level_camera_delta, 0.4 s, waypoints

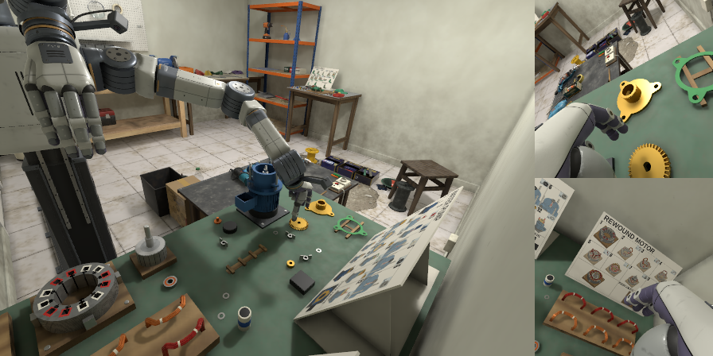R -281 150 389, 1 100 0, 59 0 -81, 96, tips 15 -12 123, 21 106 124, 4 106 125, -13 107 122, -28 104 102. L 138 471 660, 0 100 0, -49 0 -87, 77, tips 15 -1 125, 23 -93 126, 6 -93 126, -10 -40 65, -22 -39 59. Base. Camera 537, 3 48 88, 100 -6 0

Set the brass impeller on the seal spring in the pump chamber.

R500500500500500500500r500500500 L502532502501474500501t500501500i500500500m500500500r500500501l500500501 B500500500
